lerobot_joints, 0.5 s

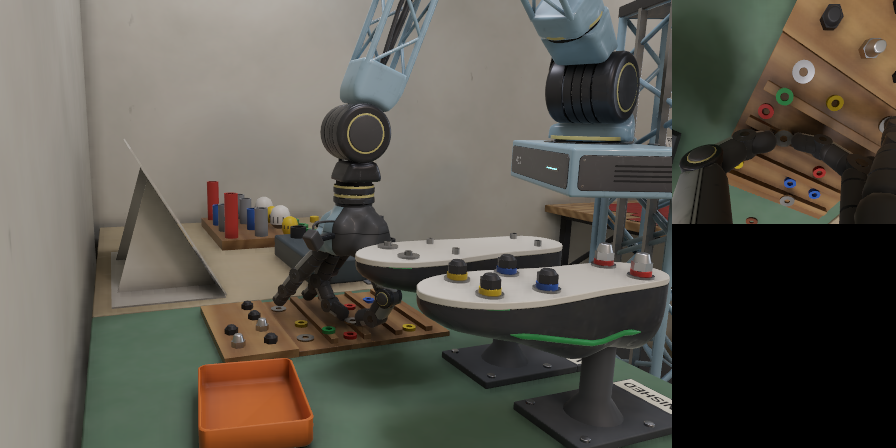R joints -44 44 -9 116 17 21 61, 521 340 20, 0 0 -100, 77 -64 0, 17, tips 0 -22 158, 30 125 157, 0 19 161, -30 120 161. Torso joints 542. Camera 526 1162 316, 2 -98 -18, -100 -3 1
{"j1.pos": -43.8, "j2.pos": 43.8, "j3.pos": -9.0, "j4.pos": 116.4, "j5.pos": 17.5, "j6.pos": 21.3, "j7.pos": 60.9, "grip.pos": 11, "thumb_x.pos": 0.0, "thumb_y.pos": -21.5, "thumb_z.pos": 158.3, "index_x.pos": 30.3, "index_y.pos": 124.9, "index_z.pos": 156.7, "middle_x.pos": 0.0, "middle_y.pos": 19.0, "middle_z.pos": 160.7, "ring_x.pos": -30.3, "ring_y.pos": 120.1, "ring_z.pos": 161.0, "t1.pos": 541.7}

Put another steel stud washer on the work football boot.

{"j1.pos": -44.9, "j2.pos": 41.5, "j3.pos": -10.0, "j4.pos": 116.8, "j5.pos": 17.0, "j6.pos": 23.3, "j7.pos": 61.5, "grip.pos": 1, "thumb_x.pos": 0.0, "thumb_y.pos": -20.0, "thumb_z.pos": 157.1, "index_x.pos": 30.3, "index_y.pos": 112.3, "index_z.pos": 166.5, "middle_x.pos": 0.0, "middle_y.pos": 13.6, "middle_z.pos": 158.5, "ring_x.pos": -30.3, "ring_y.pos": 115.3, "ring_z.pos": 164.7, "t1.pos": 541.8}
